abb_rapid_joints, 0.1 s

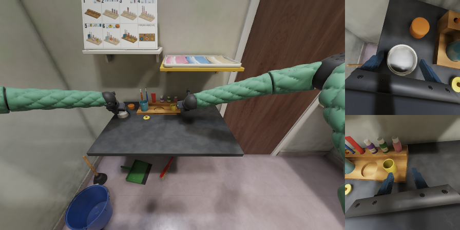R joints 109 35 -122 111 33 -49 -86, 880 -66 87, 79 20 -58, 25 -97 0, 49. L joints 109 57 -124 105 63 -48 -119, 876 381 34, 57 0 -82, -1 -100 0, 96. Torso joints 539. Base. Head 0 34. Camera 152 2 515, 82 0 -57, 0 -100 0
T_ROB_R: MoveAbsJ [108.9,34.6,-122.3,110.7,33.0,-48.5,-85.7], vmax, fine, tool0;
T_ROB_R: g_MoveTo 49.1;
T_ROB_L: MoveAbsJ [109.5,56.9,-124.2,104.8,63.3,-48.1,-119.3], vmax, fine, tool0;
T_ROB_L: g_MoveTo 96.1;
Set_torso [539.0];
Set_base [0.0,0.0,0.0];
Set_head [0.0,34.5];

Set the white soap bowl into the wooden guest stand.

T_ROB_L: MoveAbsJ [109.2,56.9,-124.2,104.6,63.1,-48.0,-119.2], vmax, fine, tool0;
